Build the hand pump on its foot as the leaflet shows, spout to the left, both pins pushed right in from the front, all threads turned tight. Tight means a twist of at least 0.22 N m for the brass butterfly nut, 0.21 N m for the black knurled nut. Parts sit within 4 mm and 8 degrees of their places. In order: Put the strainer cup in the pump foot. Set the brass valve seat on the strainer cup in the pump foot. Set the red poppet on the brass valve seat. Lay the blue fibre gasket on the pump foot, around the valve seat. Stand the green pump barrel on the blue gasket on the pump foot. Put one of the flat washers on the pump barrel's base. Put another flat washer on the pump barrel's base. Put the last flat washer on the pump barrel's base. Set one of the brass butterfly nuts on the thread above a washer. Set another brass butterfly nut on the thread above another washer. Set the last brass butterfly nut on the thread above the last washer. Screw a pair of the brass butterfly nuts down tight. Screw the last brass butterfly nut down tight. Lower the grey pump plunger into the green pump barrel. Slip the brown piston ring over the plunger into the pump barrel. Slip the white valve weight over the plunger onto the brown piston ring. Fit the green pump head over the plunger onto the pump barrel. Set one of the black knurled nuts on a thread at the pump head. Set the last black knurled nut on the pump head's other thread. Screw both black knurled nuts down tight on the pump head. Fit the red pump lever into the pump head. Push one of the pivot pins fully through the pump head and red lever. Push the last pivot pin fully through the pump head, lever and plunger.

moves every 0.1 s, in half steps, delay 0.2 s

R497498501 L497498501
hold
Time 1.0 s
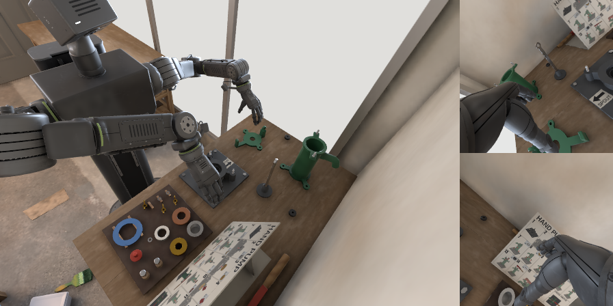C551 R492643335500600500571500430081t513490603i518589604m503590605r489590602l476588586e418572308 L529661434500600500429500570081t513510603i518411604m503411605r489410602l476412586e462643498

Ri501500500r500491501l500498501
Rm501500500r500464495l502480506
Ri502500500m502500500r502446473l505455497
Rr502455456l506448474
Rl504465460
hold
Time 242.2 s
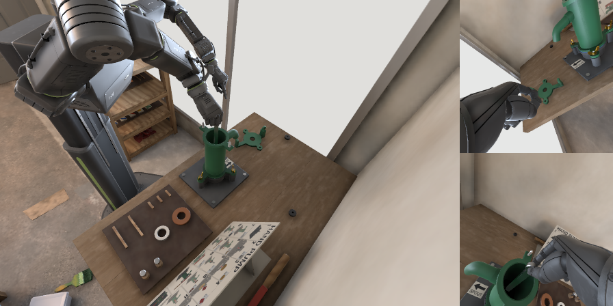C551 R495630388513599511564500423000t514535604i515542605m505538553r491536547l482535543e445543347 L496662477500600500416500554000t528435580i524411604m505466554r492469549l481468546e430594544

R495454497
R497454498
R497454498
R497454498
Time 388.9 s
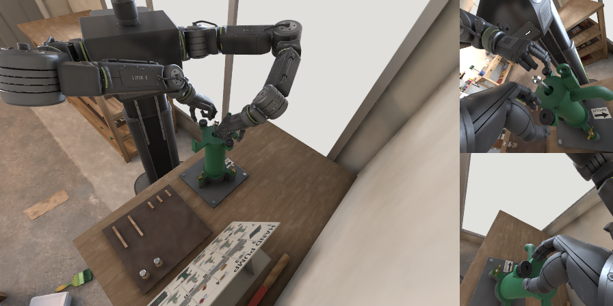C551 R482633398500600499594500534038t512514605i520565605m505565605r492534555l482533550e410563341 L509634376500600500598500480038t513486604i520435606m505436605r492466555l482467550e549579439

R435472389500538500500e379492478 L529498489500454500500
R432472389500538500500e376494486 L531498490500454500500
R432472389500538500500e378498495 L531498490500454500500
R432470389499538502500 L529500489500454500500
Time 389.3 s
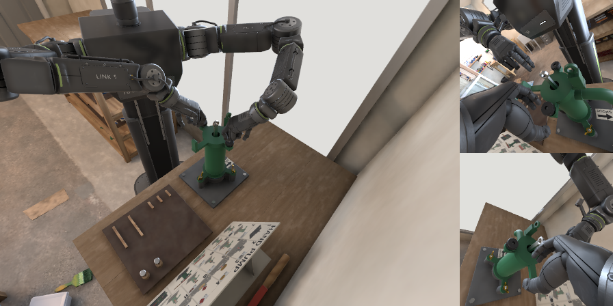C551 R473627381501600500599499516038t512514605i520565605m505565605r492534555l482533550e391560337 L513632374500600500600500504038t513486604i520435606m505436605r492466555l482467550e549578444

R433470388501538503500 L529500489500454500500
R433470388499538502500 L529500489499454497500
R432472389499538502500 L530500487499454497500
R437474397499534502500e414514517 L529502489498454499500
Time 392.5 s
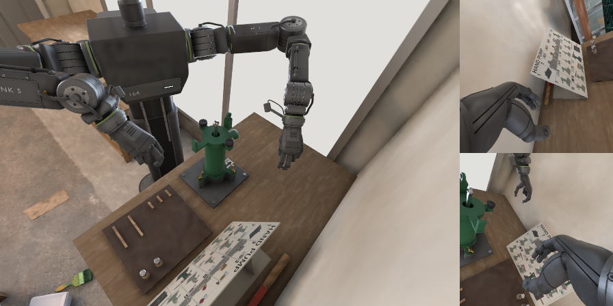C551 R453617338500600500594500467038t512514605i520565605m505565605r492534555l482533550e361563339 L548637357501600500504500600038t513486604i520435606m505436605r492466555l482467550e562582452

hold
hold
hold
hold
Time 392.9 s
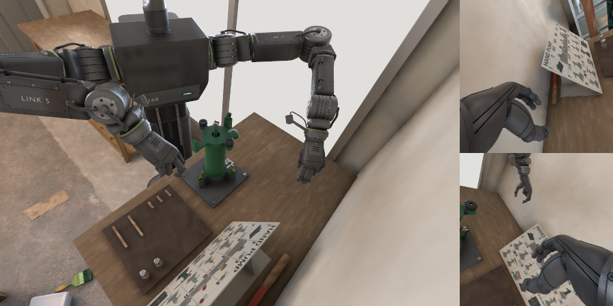C551 R467618332499600500593501463038t512514605i520565605m505565605r492534555l482533550e367563338 L562639348500600500508500600038t513486604i520435606m505436605r492466555l482467550e573582445

hold
hold
hold
hold
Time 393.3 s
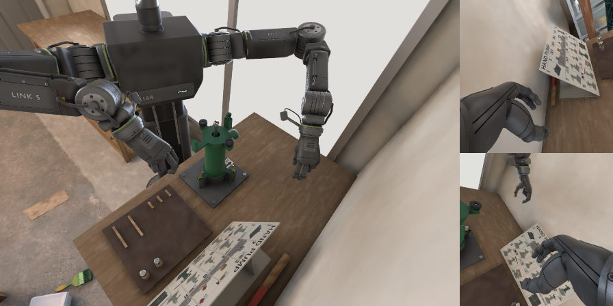C551 R464617333500600500593500463038t512514605i520565605m505565605r492534555l482533550e368563337 L559638349500600500508500600038t513486604i520435606m505436605r492466555l482467550e572582445

hold
hold
hold
hold
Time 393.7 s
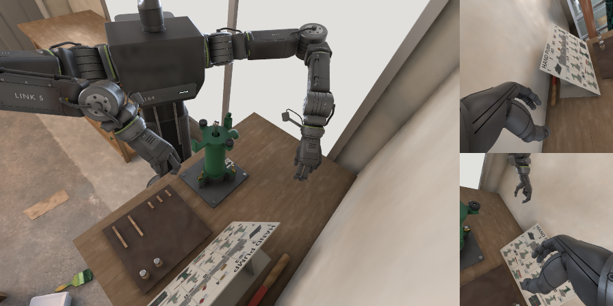C551 R464617333500600500593500463038t512514605i520565605m505565605r492534555l482533550e368563337 L560638349500600500508500600038t513486604i520435606m505436605r492466555l482467550e572582445

hold
R496504502 L496502502
R496516502e501518498 L496514502e499518497
R496534502e501536498 L496534502e499534497
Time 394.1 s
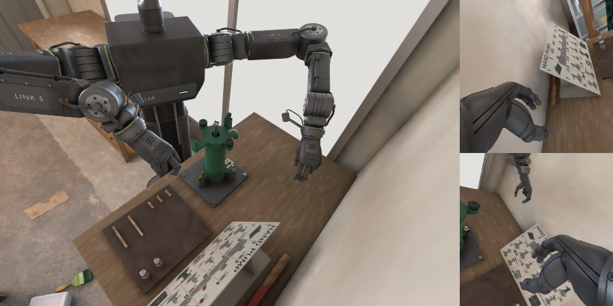C551 R465617333500600500593500463038t512514605i520565605m505565605r492534555l482533550e368563337 L560638348500600500508500600038t513486604i520435606m505436605r492466555l482467550e572582445

R499552502e501550498 L499552502e500550496
R500558500e501556498 L500558500e500554496
R499554502e503554499 L499552502e499554497
R497538501e500546500 L497538501e499546497
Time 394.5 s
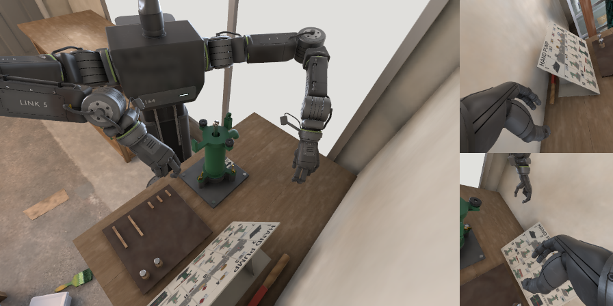C551 R464622333500600500593500463038t512514605i520565605m505565605r492534555l482533550e368568337 L559643349500600500508500600038t513486604i520435606m505436605r492466555l482467550e572587445

L496518502
hold
hold
hold
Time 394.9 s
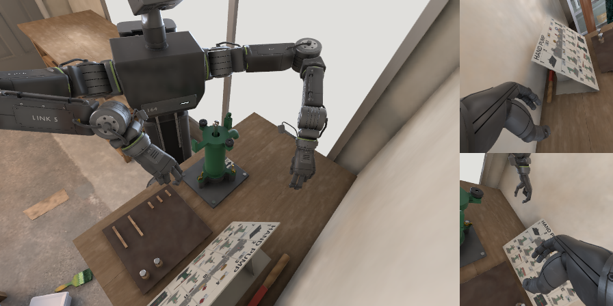C551 R464630333500600500593500463038t512514605i520565605m505565605r492534555l482533550e368575337 L560650348500600500508500600038t513486604i520435606m505436605r492466555l482467550e572595445

L501520482497490505500
L503540463493478512500
L503558442490468517500e501520445
R499500502 L505568431486464520500e500524440
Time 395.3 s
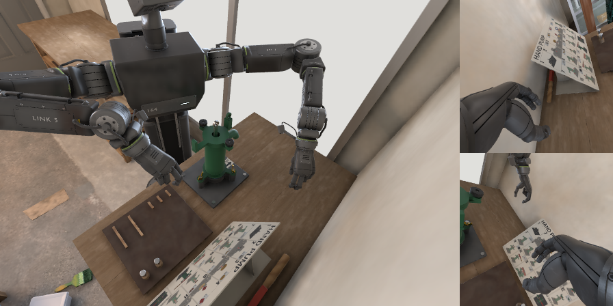C551 R464630333500600500593500463038t512514605i520565605m505565605r492534555l482533550e368576337 L559650348500600500508500600038t513486604i520435606m505436605r492466555l482467550e572595444

L505572427485460522500
L505574427485458522500
L503574426485458522500
L503576426485458522500
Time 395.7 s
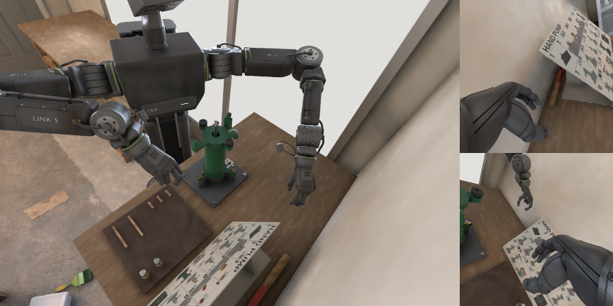C551 R464630333500600500593500463038t512514605i520565605m505565605r492534555l482533550e368576337 L560661337489599493487506599038t513486604i520435606m505436605r492466555l482467550e572598435

L503576426484460523500
L504576424483458522500
L504574424483458522500
L504574424484458521500
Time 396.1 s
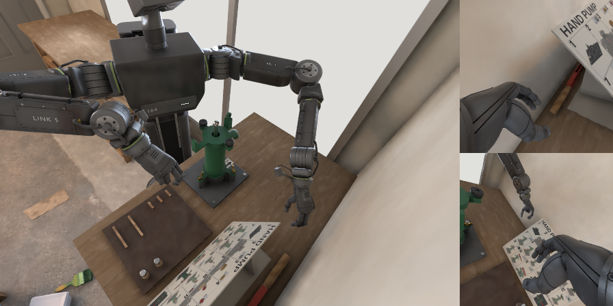C551 R464630333500600500593500463038t512514605i520565605m505565605r492534555l482533550e368576337 L561674324479596482463509592038t513486604i520435606m505436605r492466555l482467550e570605423

L503574426485458522500
L504576429485458522500
L502580444487466518500
L502580460490474513500
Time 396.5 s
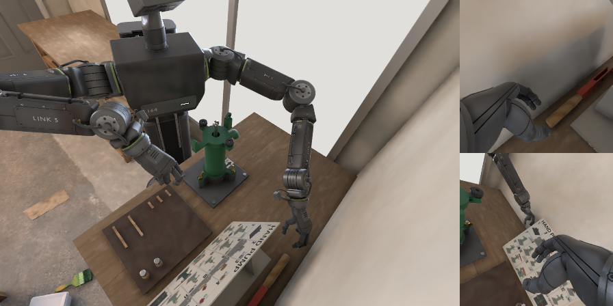C551 R464630333500600500593500463038t512514605i520565605m505565605r492534555l482533550e368576337 L561685313473592470444510582038t513486604i520435606m505436605r492466555l482467550e566618412

L500558479
hold
hold
hold
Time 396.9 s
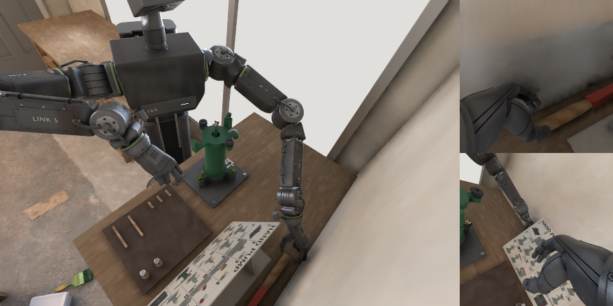C551 R464630333500600500593500463038t512514605i520565605m505565605r492534555l482533550e368576337 L562699302470587460429508570038t513486604i520435606m505436605r492466555l482467550e558631405

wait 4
L501498503
hold
hold
hold
L496514500500498500500m501499500
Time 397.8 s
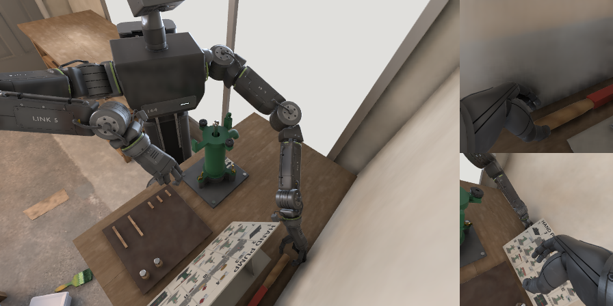C551 R464630333500600500593500463038t512514605i520565605m505565605r492534555l482533550e368576337 L562700302471586459428509569038t513486604i520435606m505436605r492466555l482467550e557632405

L491530499e481520485
L491542499e476528482
L493540500e477524484
L496528502e484518488
Le491510492
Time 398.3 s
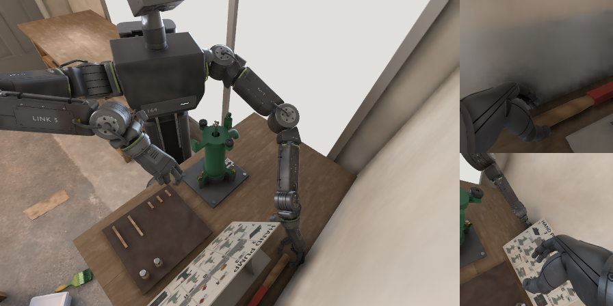C551 R464630333500600500593500463038t512514605i520565605m505565605r492534555l482533550e368576337 L561704302471586459427508568038t513486604i520435606m506435605r492466555l482467550e555635403

hold
hold
hold
Lt500496500i500506500m500505500
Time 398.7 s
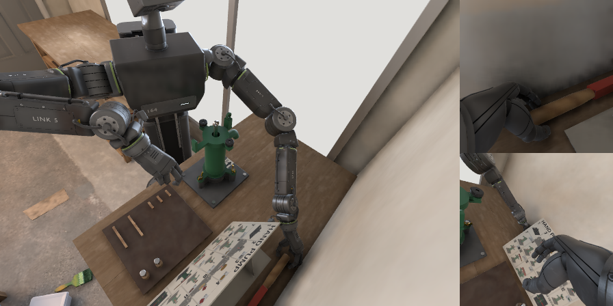C551 R464630333500600500593500463038t512514605i520565605m505565605r492534555l482533550e368576337 L561708302471586459427509568038t513486604i520435606m506435605r492466555l482467550e553637402

hold
Lt500496500i500506500m500505500
Lt500496500i500506500m500505500
Li500506500m500505500
Lt500497500i500506500m500505500
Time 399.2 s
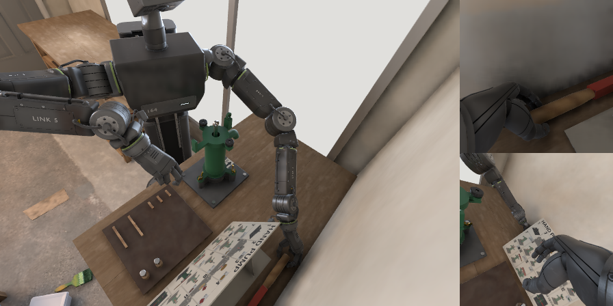C551 R464630333500600500593500463038t512514605i520565605m505565605r492534555l482533550e368576337 L561708302471586459427509568029t513482604i520441606m506440605r492466555l482467550e553637402

Lt500497500i499501499m500505500
Lt500501500m500505500
Lm500503500
Lt500491498i499507499m499504498l500500499
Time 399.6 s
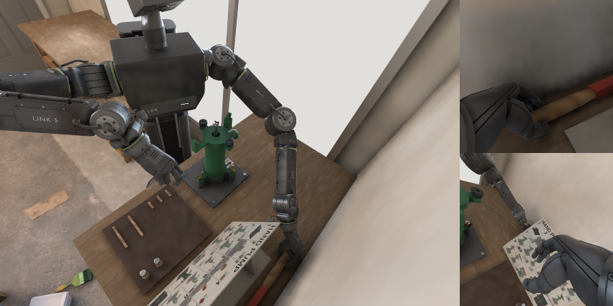C551 R464630333500600500593500463038t512514605i520565605m505565605r492534555l482533550e368576337 L561708302471586458427509568023t513481604i520445606m506445605r492466555l482467550e553637402

Lt501481495i499511497m499507496r500500497l501500498
Lt502474492i499514496m499510495
Ll501500498
Lr500500498l501500498
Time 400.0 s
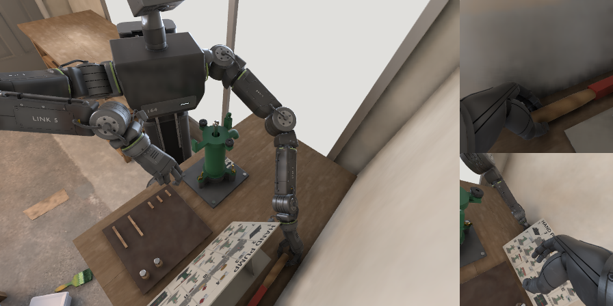C551 R464630333500600500593500463038t512514605i520565605m505565605r492534555l482533550e368576337 L561708302471586459427509568021t513480604i519447605m505447605r492466555l482467550e553637402

Lr500500498
Lr500500498l500500498
hold
Lr500500498l500500498
L500496504
L514496520
L530494536r500499498l500499499
L545492554502498497500
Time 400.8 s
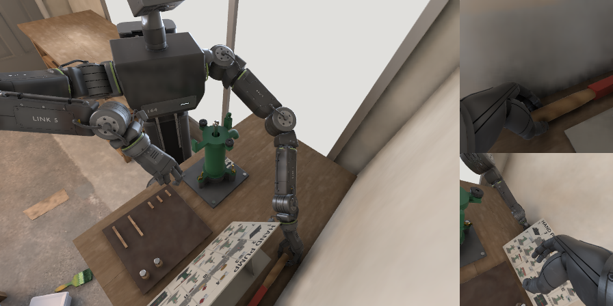C551 R464630333500600500593500463038t512514605i520565605m505565605r492534555l482533550e368576337 L561708302471586458427508568020t513479604i520447605m505447605r492466550l482467545e553637402

L554492563503498495500
L556494567506498494500e533476542
L557496565506500494500i497513496r499499499l500499499
L555496564507500495500
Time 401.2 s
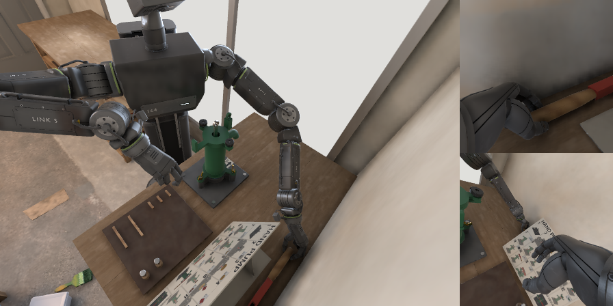C551 R464630333500600500593500463038t512514605i520565605m505565605r492534555l482533550e368576337 L566708307472587459427509568020t513479604i520447605m505447605r492466548l482466544e558636409

L554494563506500494500
L553496568508498493500
L551496568507498492500
L550496570508496493500
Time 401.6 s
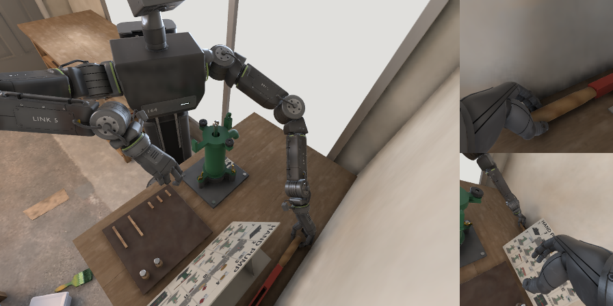C551 R464630333500600500593500463038t512514605i520565605m505565605r492534555l482533550e368576337 L577707319476589462427509568020t513479604i519447605m505447605r491465547l482465543e563632416

L547498571506496494500
L543496573505494496500
L539496576504494498500
L533496579503492499500
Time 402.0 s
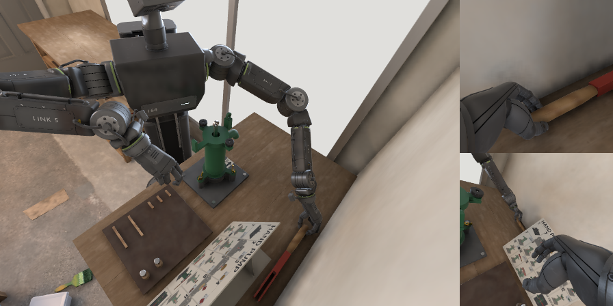C551 R464630333500600500593500463038t512514605i520565605m505565605r492534555l482533550e368576337 L585707329479591465426509567020t513479604i519447605m505447605r491465547l482465543e567629424

L528496580500490500500
L521498584500488500500
L517498583500486500500e507488564
L508498586500484500500
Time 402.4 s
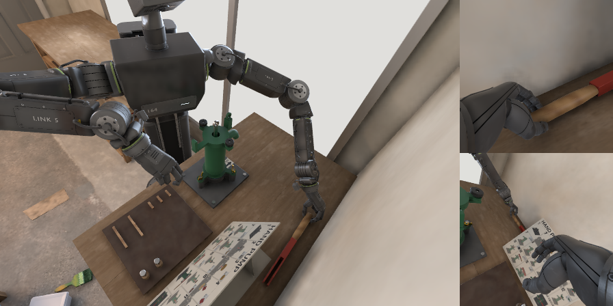C551 R465630333500600500593500463038t512514605i520565605m505565605r492534555l482533550e368576337 L592707341482592466424509564020t512479604i519447605m505447605r491465547l482465543e569628434

L499496585500484500500
L490498586501482498500
L482496584501480498500
L474496582500478500500
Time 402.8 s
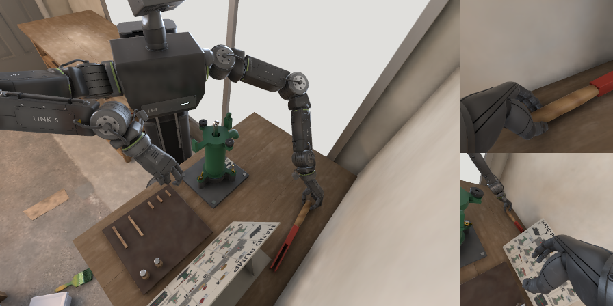C551 R465630333500600500593500463038t512514605i520565605m505565605r492534555l482533550e368576337 L595707357485592464418509556020t512479604i519447605m505447605r491465547l482465543e570626446

L467496581500476500500
L461498577500474500500
L454498573500474500500
L448498570500474500500
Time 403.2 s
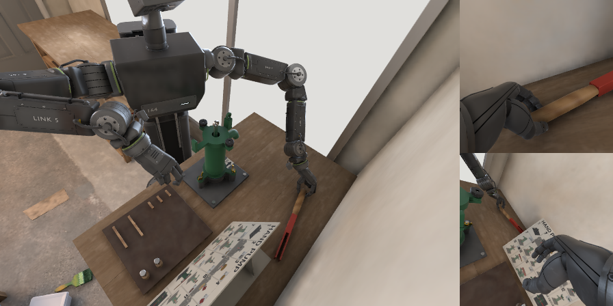C551 R465630333500600500593500463038t512514605i520565605m505565605r492534555l482533550e368576337 L592707370490592462412509546020t512479604i519447605m505447605r491465547l482465543e570623457

L443496567500474500500
L440496565500474500500
L436498563502472501500
L434498559502472501500
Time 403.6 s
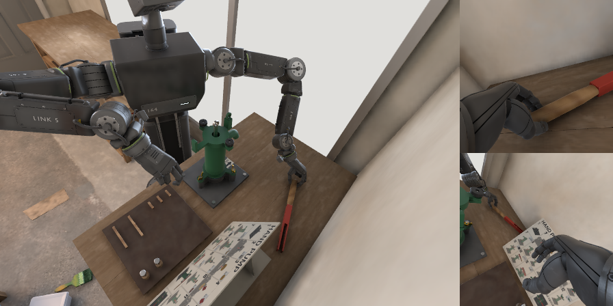C551 R465630333500600500593500463038t512514605i520565605m505565605r492534555l482533550e368576337 L585707381495592461406509534020t512479604i519447605m505447605r491465547l482465543e569620463

L431496555502472501500
L433496552500474500500
L436498546500478500500
L456498532500484500500
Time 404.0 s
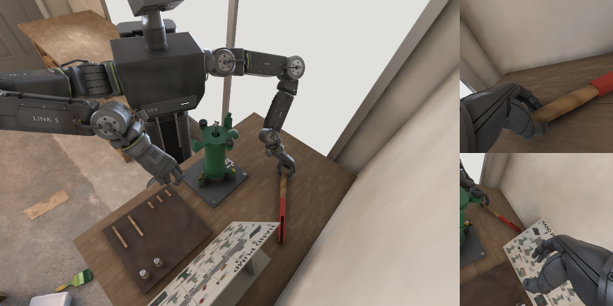C551 R465630333500600500593500463038t512514605i520565605m505565605r492534555l482533550e368576337 L575707391501592461402509518020t512479604i519447605m505447605r491465547l482465543e568619465

hold
L492498507i499514495r500499500
hold
hold
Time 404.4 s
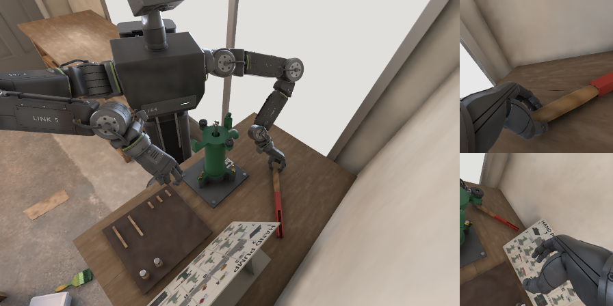C551 R464630333500600500593500463038t512514605i520565605m505565605r492534555l482533550e368576337 L566707398506592461401509505020t512479604i519447605m505447605r491465547l482465543e568621465

hold
hold
L497498501
L496500500t504477493
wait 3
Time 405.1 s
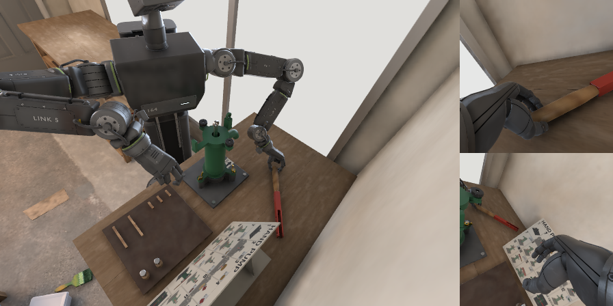C551 R465630333500600500593500463038t512514605i520565605m505565605r492534555l482533550e368576337 L566707398506592462401509505020t513480604i520447605m505447605r491464547l482465543e568621465

L498498499t503482495i498511496m500507497
Lt501494499i499504499m500502499
Lt500501500i500499500m500499500
Lt500501500i500498500
Lt500501500i500498500m500498500
Lt500501500i500498500m500498500
Lt500505500i500493500m500493500r500501501l500500501
Lt500507500i500491500m500491500r500500503l500501503
Lt500504500r500502505
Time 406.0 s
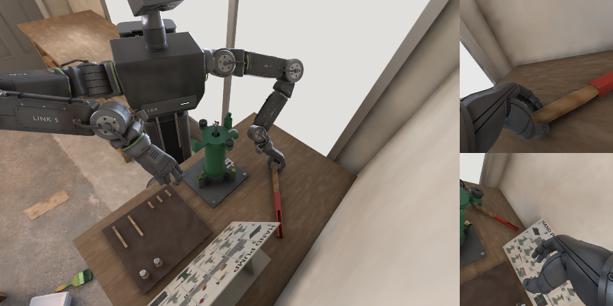C551 R464630333500600500593500463038t512514605i520565605m505565605r492534555l482533550e368576337 L566707398506592462401509505025t512482605i520445605m505444606r491464547l482465543e568621465

Lt500501500r500501503l501501504
Lr500502503l501501503
Lt500499500r500501503l501501503
hold
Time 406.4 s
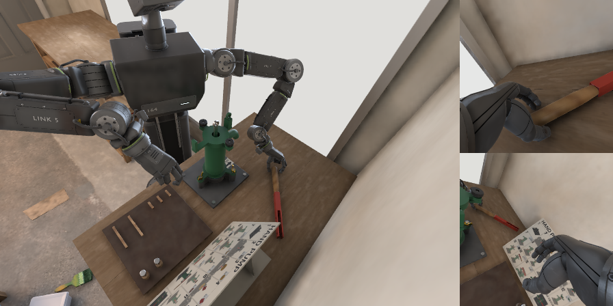C551 R465630333500600500593500463038t512514605i520565605m505565605r492534555l482533550e368576337 L566707398506592462401509505039t512488605i520436605m505436606r491465551l482466546e568621465

hold
Lr500500502l500500501
hold
L498498503
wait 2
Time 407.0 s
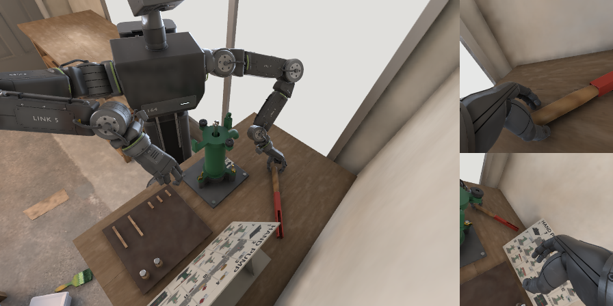C551 R465630333500600500593500463038t512514605i520565605m505565605r492534555l482533550e368576337 L566707398506592462401509505038t512487605i520436605m505435606r492467556l482467550e568621465

hold
L499486502
L499474502
L499462502
L498462499
L498472499
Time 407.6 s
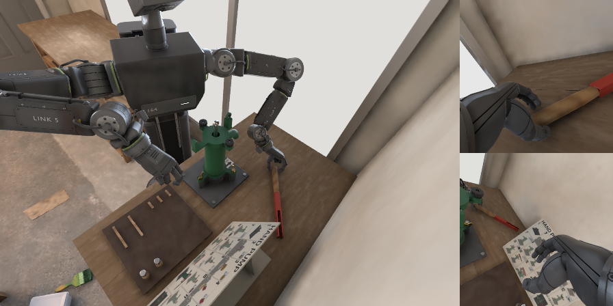C551 R465630333500600500593500463038t512514605i520565605m505565605r492534555l482533550e368576337 L566706398506592462401509505038t512487605i520436605m505435606r492467556l482467550e568620466

hold
hold
L499498502
hold
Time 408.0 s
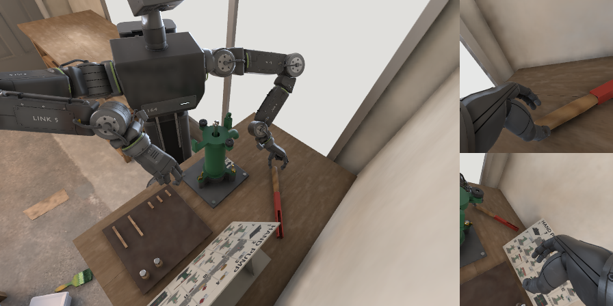C551 R464630333500600500593500463038t512514605i520565605m505565605r492534555l482533550e368576337 L566701398506592462401509505038t512487605i520436605m505435606r492467556l482467550e568617467

hold
Li500498500
Lt500505501i500492501m500496500r500501504l500500501
Lt500514501i499485501m499488501r500499521l501502512
Lt500521499i498479499m498480500r498477542l499492532
Lt500519497i498485498m498479499r497448542l495465540
Li499490498r497449526l493447526
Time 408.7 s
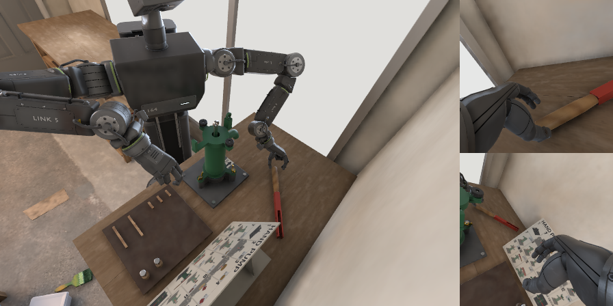C551 R465630333500600500593500463038t512514605i520565605m505565605r492534555l482533550e368576337 L566701398506592462401509505044t512489605i520431606m505433606r492467558l482468551e568617467

Lr500462506
Lt500502500r501486498l498473494
Lr501493499l500489495
hold
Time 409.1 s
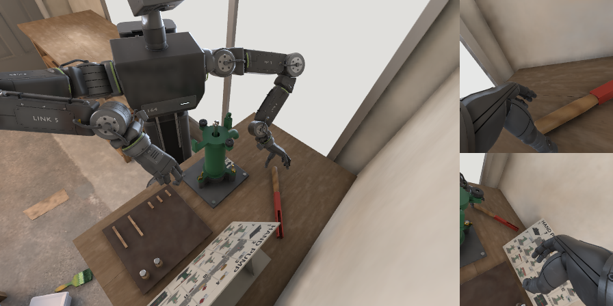C551 R465630333500600500593500463038t512514605i520565605m505565605r492534555l482533550e368576337 L566701398506592462401509505081t512509603i518412605m504412605r489421604l477430592e568617467

L498496499500502500500t500492501i500505501m500504500r500503500l501503501
L497492489502512501500t500489501i500511501m500510500r500510500l501509504
L496486479506524501500t500487501i500514501m500513500r500511500l500508504
L495484469508534502500t500488500i500512500m500513500r500511500
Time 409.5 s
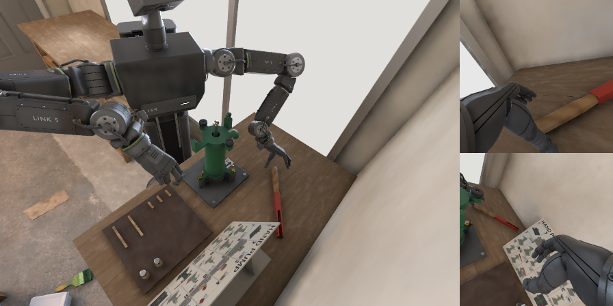C551 R465630333500600500593500463038t512514605i520565605m505565605r492534555l482533550e368576337 L566701398506592462401509505081t512509604i518412605m503411605r490411602l476413586e568617467

L494484462511540502500t500488500i500511500m500512500r500511500l500507502
L494486458512542503500t500496500i500501500m500505500r500507500l501507502
L493488457515544502500t501487499i499506500m500504500r500508500l500509501
L493488457515546502500t500497500i500502500m500502500r500502500l500503500
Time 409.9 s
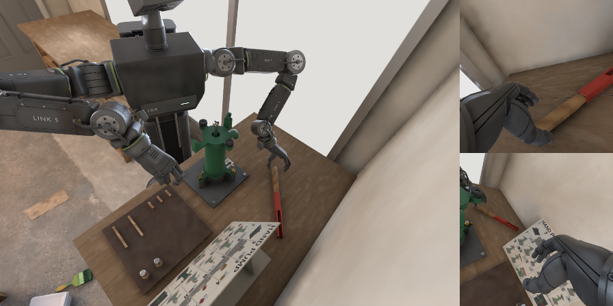C551 R465630333500600500593500463038t512514605i520565605m505565605r492534555l482533550e368576337 L565699393499594465403507522054t512494604i518428606m504426605r490425602l476422591e568614468

L493488457516546500500t500497500i500504500m500505500r500504500l500505500
L492490458517546498500t500496500i500503500m500502500
L492490458517546498500t501480496i500510498m500505499
L492492461518546497500t500501500i500502500m500502500
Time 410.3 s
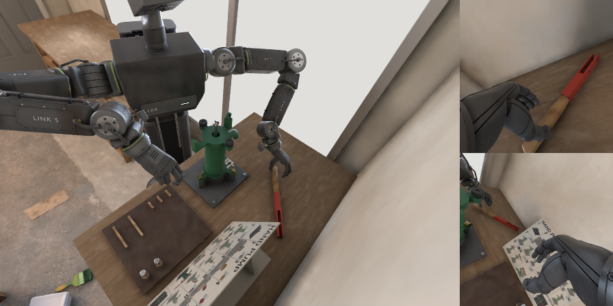C551 R465630333500600500593500463038t512514605i520565605m505565605r492534555l482533550e368576337 L564698387491596474410504544042t513486604i518432606m504430605r490431602l477430592e569614467

L492490461516548496500i500499500
L492492461516548493500
L491492463516548493500
L491494463514548492500e506512469
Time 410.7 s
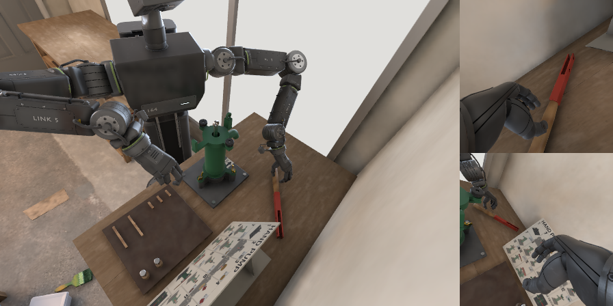C551 R465630333500600500593500463038t512514605i520565605m505565605r492534555l482533550e368576337 L563696380487599489427499569034t513482604i518436605m504434605r490433602l477432592e569615464

L492494465514548492500e506510469
L492494465512548491500e506508469
L493496468509546492500
L494496471508546491500
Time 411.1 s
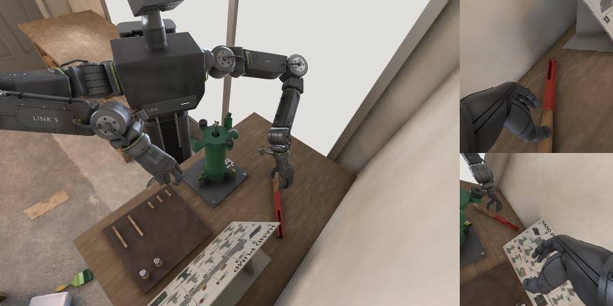C551 R465630333500600500593500463038t512514605i520565605m505565605r492534555l482533550e368576337 L562696374489599499446495584040t513487604i518434605m504434605r490433602l477432592e570617460

L494496471505548491500
L493496473504548493500
L494498474504548493500
L493498475501546494500
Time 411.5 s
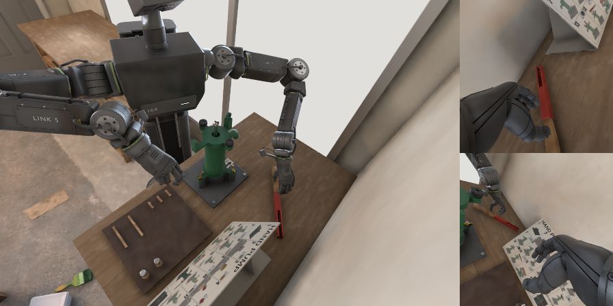C551 R465630333500600500593500463038t512514605i520565605m505565605r492534555l482533550e368576337 L561695369496600507470492595040t513487604i518434605m504434605r490433602l477432592e571619455

L495498476500546496500
L496498479498546496500
L498498480499548497500
L497498482498548499500
